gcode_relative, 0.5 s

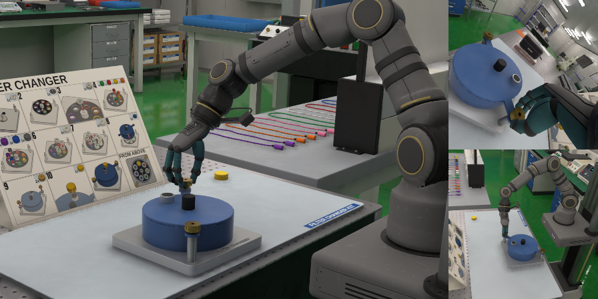R 500 134 104, 0 0 -100, 25 97 0, 18, tips 13 22 104, 21 53 106, 5 54 105. Base. Camera -423 1173 537, 60 -76 -26, -77 -63 4

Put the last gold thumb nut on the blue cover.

G91 G1 X-0.3 Y-1.8 Z-1.0 A-0.1 B0.1 C-43.5 S3.6
